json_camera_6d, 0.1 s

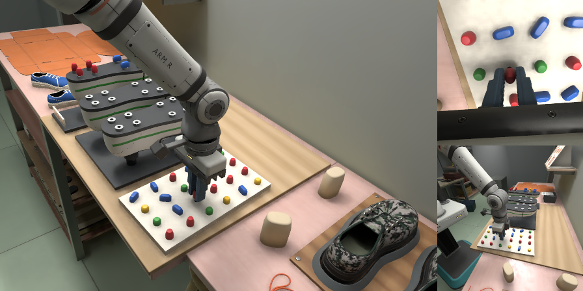R -47 100 717, -9 80 59, -63 -50 59, 15. Camera 558, 9 -80 -59
{"arm": {"position": [-0.047, 0.100, 0.717], "rotation": [-0.769, 0.315, -0.556, -0.632, -0.503, 0.589], "gripper": 0.015}}

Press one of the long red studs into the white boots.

{"arm": {"position": [-0.055, 0.061, 0.700], "rotation": [-0.769, 0.314, -0.556, -0.632, -0.503, 0.589], "gripper": 0.000}}
